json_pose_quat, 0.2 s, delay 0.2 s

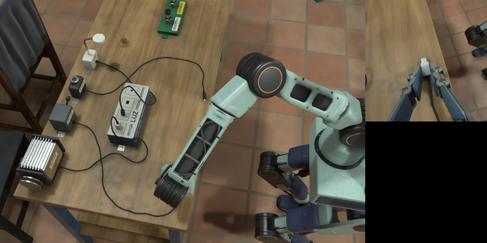R 496 119 26, -2 -60 -80, -100 3 1, 17. Base. Camera 412 605 1107, 10 -52 -85, -99 -17 -1
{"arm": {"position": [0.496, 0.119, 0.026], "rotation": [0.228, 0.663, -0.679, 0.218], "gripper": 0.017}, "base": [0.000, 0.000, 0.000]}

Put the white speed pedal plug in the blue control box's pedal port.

{"arm": {"position": [0.499, 0.114, 0.047], "rotation": [0.210, 0.665, -0.688, 0.203], "gripper": 0.000}}
